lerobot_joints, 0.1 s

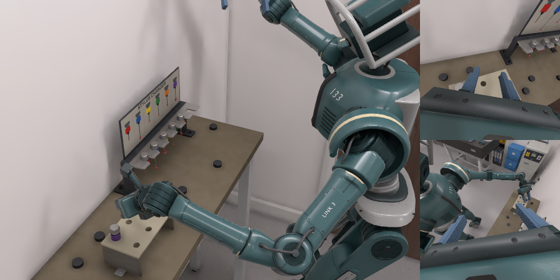R joints 110 32 -51 77 -42 99 -44, 377 -80 532, -21 77 -61, 89 41 21, 110. L joints 48 49 -28 79 -93 65 -36, 621 309 152, 57 -56 -61, -70 -72 0, 44. Torso joints 393. Base. Camera 285 1154 982, 12 -80 -59, -99 -15 1
{"right_j1.pos": 109.9, "right_j2.pos": 32.4, "right_j3.pos": -51.1, "right_j4.pos": 76.8, "right_j5.pos": -41.8, "right_j6.pos": 98.5, "right_j7.pos": -44.4, "right_grip.pos": 100, "left_j1.pos": 47.8, "left_j2.pos": 49.1, "left_j3.pos": -28.0, "left_j4.pos": 79.5, "left_j5.pos": -92.9, "left_j6.pos": 65.3, "left_j7.pos": -35.9, "left_grip.pos": 40, "t1.pos": 393.0, "forward.pos": 0.0, "left.pos": 0.0, "turn_left.pos": 0.0}

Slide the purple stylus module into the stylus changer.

{"right_j1.pos": 109.9, "right_j2.pos": 32.4, "right_j3.pos": -51.1, "right_j4.pos": 76.8, "right_j5.pos": -41.8, "right_j6.pos": 98.5, "right_j7.pos": -44.4, "right_grip.pos": 100, "left_j1.pos": 51.2, "left_j2.pos": 49.6, "left_j3.pos": -27.0, "left_j4.pos": 68.2, "left_j5.pos": -87.4, "left_j6.pos": 71.7, "left_j7.pos": -48.9, "left_grip.pos": 40, "t1.pos": 393.0, "forward.pos": 0.0, "left.pos": 0.0, "turn_left.pos": 0.0}
